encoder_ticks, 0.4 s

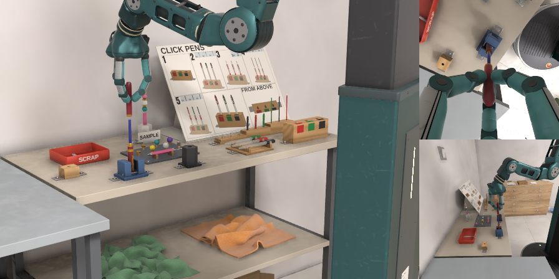R joints -1 11 99 -13 -72 -161, 507 -17 200, 0 0 -100, -95 31 0, 9, tips 0 -13 152, 10 6 152, -11 6 152. Torso joints 827. Base. Camera -514 1266 504, 51 -82 -24, -85 -53 0
2037,2178,3170,1899,1226,216,9,0,-13,152,10,6,152,-11,6,152,827,0,0,2048

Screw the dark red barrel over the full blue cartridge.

2033,2176,3136,1891,1256,226,0,0,-5,148,0,-1,145,-1,-1,146,827,0,0,2048
